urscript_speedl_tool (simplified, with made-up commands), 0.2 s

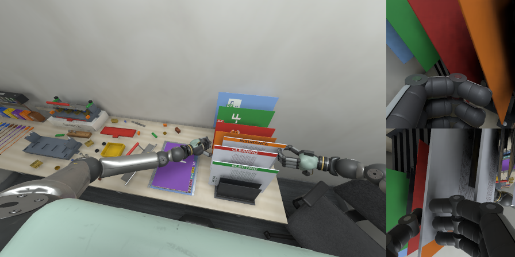R 414 573 311, -73 45 51, -57 -1 -82, 11, tips 0 -42 145, 23 -13 126, 0 -13 126, -23 -13 126. L 106 651 432, 81 31 50, 41 33 -85, 54, tips 0 94 133, 23 22 98, 0 22 98, -23 22 98. Base. Head 10 50. Camera 797, 0 77 64, 100 0 0

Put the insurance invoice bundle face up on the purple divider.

right: speedl(in_tool([-0.007, 0.006, 0.014, 0.00, 0.00, 0.00]), a=5)
right: rq_move(231)
right: set_thumb([0.000, 0.000, 0.000])
right: set_index([0.000, 0.000, 0.000])
right: set_middle([0.000, 0.000, 0.000])
right: set_ring([0.000, 0.000, 0.000])
left: speedl(in_tool([0.011, 0.018, 0.019, 0.02, 0.00, 0.01]), a=5)
left: rq_move(144)
left: set_thumb([0.000, 0.000, 0.000])
left: set_index([0.000, 0.000, 0.000])
left: set_middle([0.000, 0.000, 0.000])
left: set_ring([0.000, 0.000, 0.000])
set_base([0.000, 0.000, 0.00])
set_head([0.00, 0.00])
